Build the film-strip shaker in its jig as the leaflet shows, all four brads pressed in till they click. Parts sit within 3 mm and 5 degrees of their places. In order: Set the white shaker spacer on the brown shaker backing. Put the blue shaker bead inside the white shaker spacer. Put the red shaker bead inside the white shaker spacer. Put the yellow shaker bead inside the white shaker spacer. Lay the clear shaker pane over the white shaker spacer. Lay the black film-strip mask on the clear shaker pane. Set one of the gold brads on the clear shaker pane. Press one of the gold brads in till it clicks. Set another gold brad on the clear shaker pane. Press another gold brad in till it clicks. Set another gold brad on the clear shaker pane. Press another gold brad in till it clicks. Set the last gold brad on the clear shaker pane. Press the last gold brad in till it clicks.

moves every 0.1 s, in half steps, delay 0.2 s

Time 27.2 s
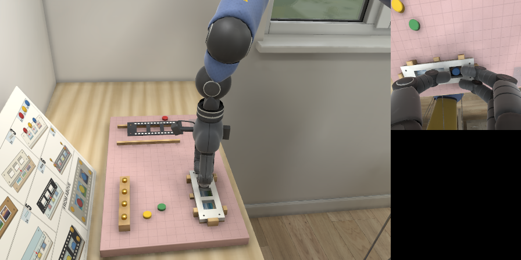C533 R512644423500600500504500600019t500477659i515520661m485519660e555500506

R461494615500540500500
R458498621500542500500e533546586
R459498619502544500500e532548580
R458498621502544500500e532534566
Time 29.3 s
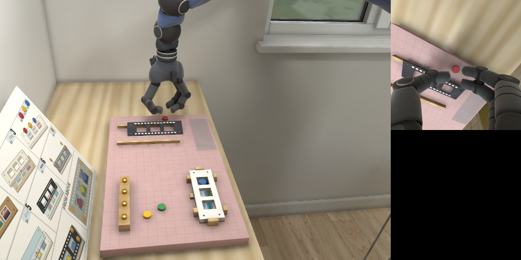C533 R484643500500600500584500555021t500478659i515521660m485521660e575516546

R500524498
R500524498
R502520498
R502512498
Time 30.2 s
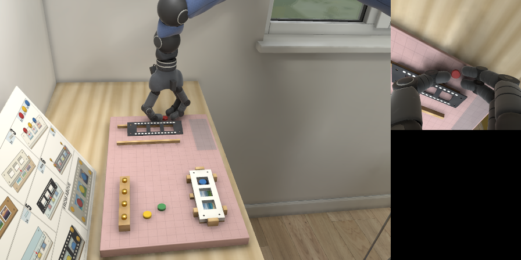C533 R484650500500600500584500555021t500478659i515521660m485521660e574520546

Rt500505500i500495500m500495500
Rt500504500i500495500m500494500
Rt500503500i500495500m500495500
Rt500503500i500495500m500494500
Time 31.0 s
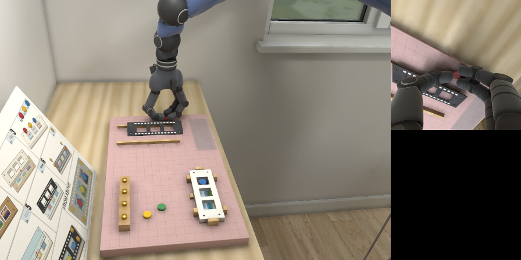C533 R484650500500600500584500555006t500483660i515512661m485511662e574520546

Rt500508496i500498497m500497497
Rt500509496i500497497m500496497
R502494498t500507496i500497497m500496497
R502486498m500495497
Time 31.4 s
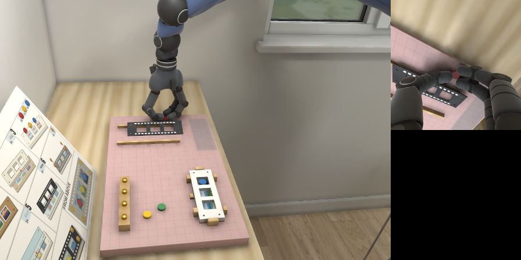C533 R484650500500600500584500555006t500483660i515511661m485511661e574520546

R503474496
R503462492i500496498
R511458471500498500500
R521460434500492500500t500507496e493476483
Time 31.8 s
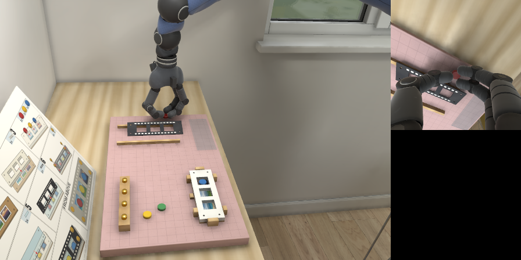C533 R484647500500600500584500555006t500483659i515512660m485511661e574519546

R530470402500488500500i500495498e482478471
R535482384500486500500e473488465
R540496379500486498500i500495497m500494496e468496462
R538498378500484498500t500508496e463496456
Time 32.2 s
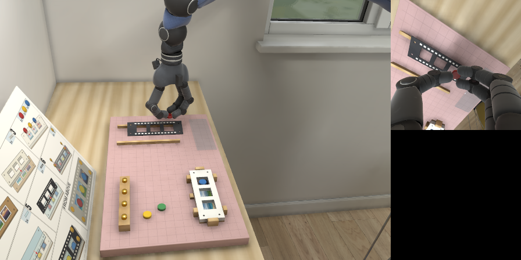C533 R489640485499600500580500560006t500483659i515512660m485511661e574514543

R538500378500484500500e461498451
R538498376500486500500e462498449
R540498377498486500500e460500445
R538498376498484500500e459500441
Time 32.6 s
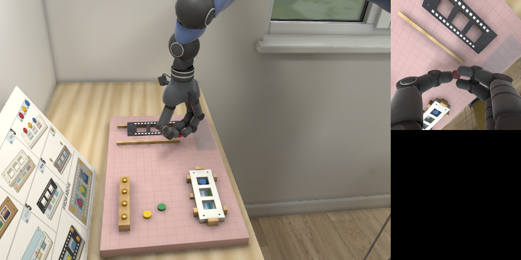C533 R497640459499600501573500568006t500483660i515512660m485511661e566511534

R538498376498484498500e458500436
R538498376498484498500e457502430
R538498378500484500500e459502429
R540498379500486500500e460502423
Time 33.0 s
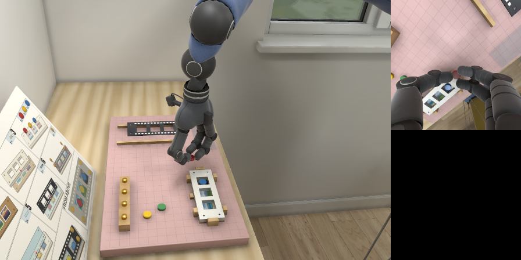C533 R505640433500600500565500576006t500483660i515512660m485511661e558510520

R536502388500486500500e463504425
R530508403498488500500e468510432
R521514432498492500500
R514518464
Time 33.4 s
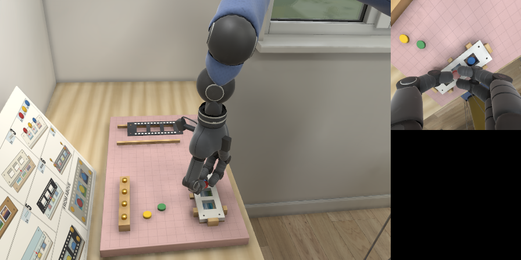C533 R513641408500600501556500583006t500483660i515512660m485511661e549509502

R506514485498498500500
R503506494
hold
hold
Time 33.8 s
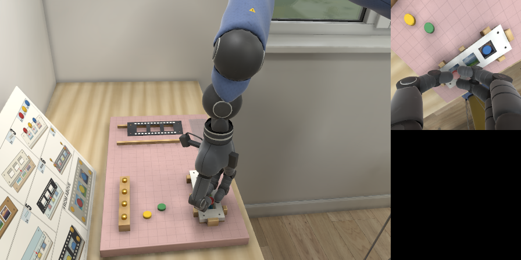C533 R515644401500600500554500584006t500483660i515512660m485511661e545512495

hold
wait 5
R502498500
hold
R500498498
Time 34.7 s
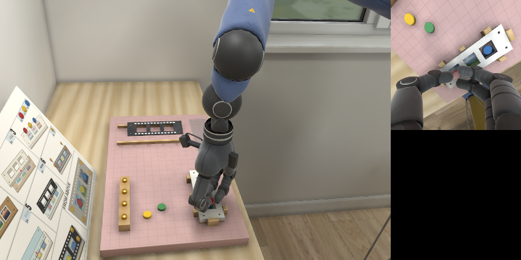C533 R515644401500600500554500584006t500483660i515512660m485511661e545512495

hold
hold
R502506498
R502512500502500500500
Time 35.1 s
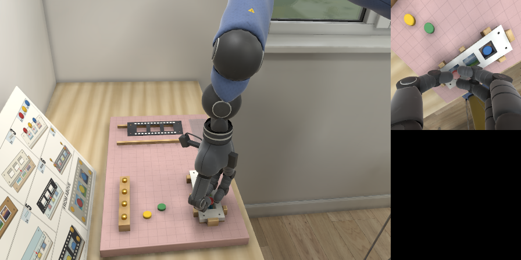C533 R515644401500600500554500584006t500483660i515512660m485511661e545512495

R502512500
R502508498
hold
hold
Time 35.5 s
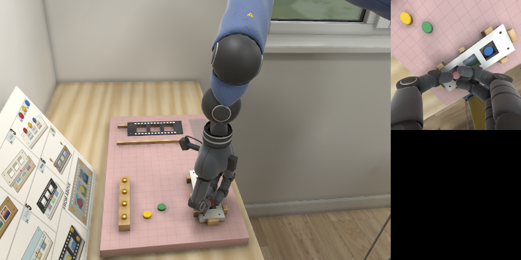C533 R515647401500600500553500585006t500483660i515512660m485511661e545513494

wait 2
R500498498t500507496i500496498m500495497
Rt500502497i500501498m500501498
Rt500496498i500507499m500507499
R502496498t500494499i500509500m500509499
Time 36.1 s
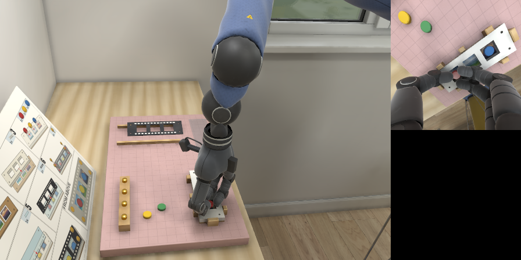C533 R515647402500600500554500584006t500483660i515512660m485511661e545514494

R502488498i500509501m500509501
R500478498500498500500i500504501m500505501
R493470495500494500500m500502500
R479470493500488500500
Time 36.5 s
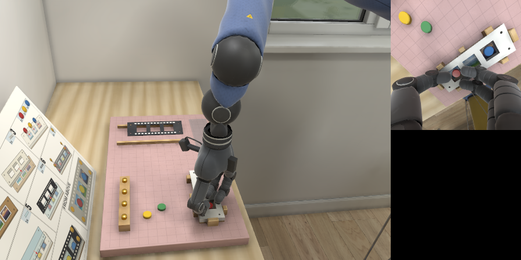C533 R515647402500600500554500584019t500478658i515520660m485519660e545513494

R445478487500470500500
R414488482500450500500e490486452
R394494477502440500500
R390496476502440502500
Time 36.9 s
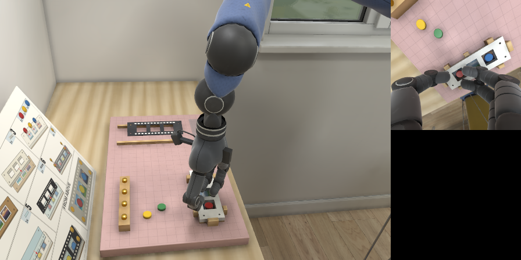C533 R509641400500600500543500590022t500477658i515521660m485521660e545510492

R404500481500446502500
R421504485500456502500
R449510490500470502500
R475514494500484502500
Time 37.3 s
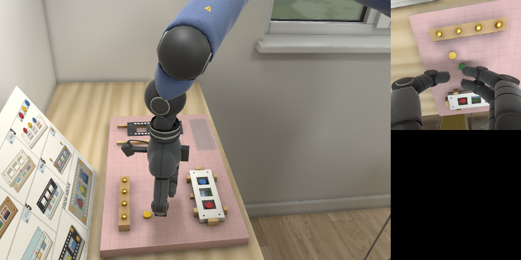C533 R486641396501600501501499600022t500477658i515521660m485521660e542508478

R493508495
hold
R502498498
hold
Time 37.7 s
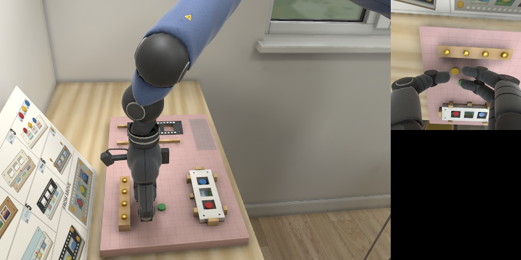C533 R479644395501600500487500599022t500477658i515521660m485521660e541510473

hold
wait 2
R501506496
R501516496
R503524496
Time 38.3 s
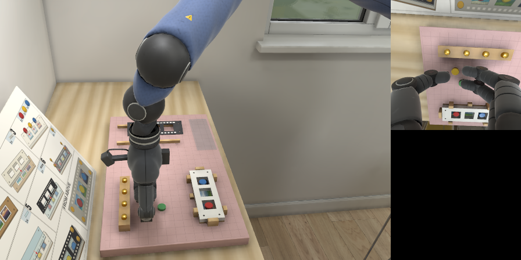C533 R479644395500600500487500599022t500477658i515521660m485521660e541510473

R502524498
R502518498
R502510498
hold
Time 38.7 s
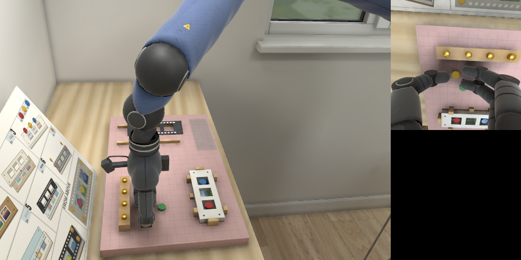C533 R479649394500600500487500599022t500477658i515521660m485521660e540513472

hold
R501498496
hold
hold
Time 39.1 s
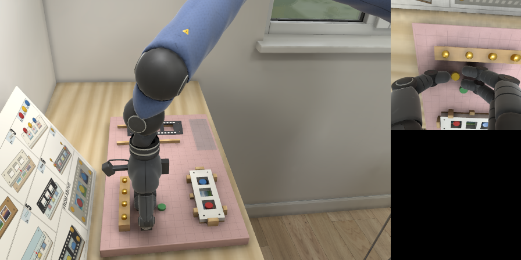C533 R479650394500600500487500599022t500477658i515521660m485521660e539514472

hold
Rt500506500i500495500m500495500
hold
Ri500495500
Rt500503500i500495500m500495500
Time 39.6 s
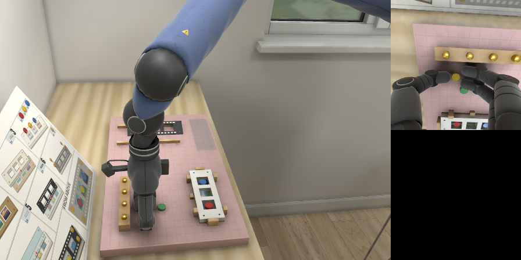C533 R479651394500600500487500599017t500480658i515519660m485519660e539514472

Rt500503500i500495500m500495500
Rt500498500i500495500m500501500
R502498498i500495500m500502500
Ri500495500
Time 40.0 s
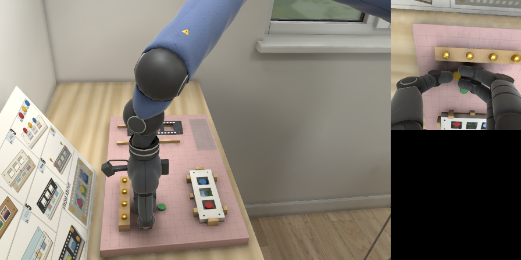C533 R479650394500600500487500599007t500484659i515513660m485514660e539514472

Rt500502499i500500499m500498499
Rt500505498i500499498m500496498
Rt500506500i500498500m500495500
Rt500505501m500496501
